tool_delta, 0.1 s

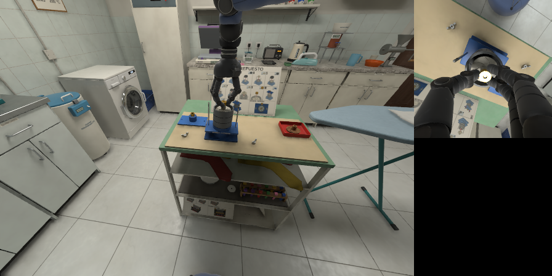R 81 269 596, 0 100 0, -97 0 -25, 12, tips 0 -17 175, 15 17 177, -15 18 178. Base. Camera 464, 0 63 78, 100 0 0

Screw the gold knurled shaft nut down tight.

R504500500501500550488t500509496i500494498m500490497 B500500500
